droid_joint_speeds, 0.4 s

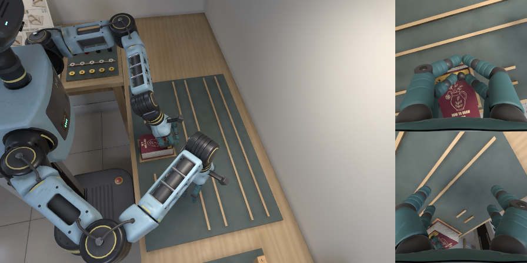R joints 81 56 -74 95 -95 99 -6, 502 -282 931, 0 0 -100, -71 -70 0, 93, tips 19 -55 131, 19 55 131, -19 55 131, -19 -55 131. L joints 97 8 -102 99 -107 73 -10, 453 -75 893, 36 -10 -93, -27 -96 0, 0, tips 19 9 129, 19 -7 128, -19 -13 130, -19 14 130. Torso joints 640. Base. Camera 384 -607 1711, 17 55 -82, 97 -23 5

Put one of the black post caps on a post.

[0.00, 0.00, 0.00, 0.00, 0.00, 0.00, 0.00, 0.17, 0.000, 0.000, 0.000, 0.000, 0.000, 0.000, 0.000, 0.000, 0.000, 0.000, 0.000, 0.000, -0.01, 0.00, -0.01, 0.00, -0.01, -0.01, 0.00, 1.00, 0.000, -0.014, -0.005, 0.000, 0.023, -0.009, 0.000, 0.021, -0.009, 0.000, -0.021, -0.009, 0.000, 0.000, 0.000, 0.000]
